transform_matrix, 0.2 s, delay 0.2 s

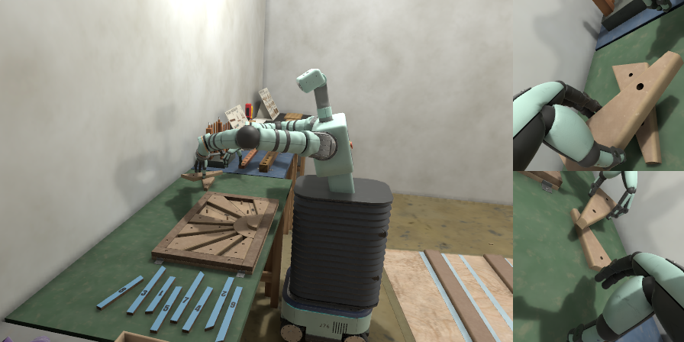R 541 -51 66, 1 0 -100, 76 65 0, 64, tips 12 1 104, 18 78 105, 3 78 105. L 642 153 67, 1 0 -100, -67 74 -1, 50, tips 13 -10 105, 18 -72 108, 3 -73 106. Base. Camera 78 1668 638, 18 -93 -32, -98 -21 4
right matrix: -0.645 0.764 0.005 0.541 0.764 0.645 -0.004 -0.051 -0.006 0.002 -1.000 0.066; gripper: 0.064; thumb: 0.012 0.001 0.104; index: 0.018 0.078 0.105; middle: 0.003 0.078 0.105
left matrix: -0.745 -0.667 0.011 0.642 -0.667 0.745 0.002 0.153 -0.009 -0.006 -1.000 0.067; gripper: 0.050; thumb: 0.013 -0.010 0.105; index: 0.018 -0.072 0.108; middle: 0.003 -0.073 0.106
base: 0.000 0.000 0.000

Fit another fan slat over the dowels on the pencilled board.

right matrix: -0.645 0.764 0.005 0.541 0.764 0.645 -0.004 -0.051 -0.007 0.001 -1.000 0.066
left matrix: -0.975 -0.220 -0.002 0.593 -0.220 0.975 0.000 0.163 0.002 0.000 -1.000 0.066; gripper: 0.035; thumb: 0.012 -0.027 0.103; index: 0.017 -0.069 0.108; middle: 0.004 -0.060 0.103
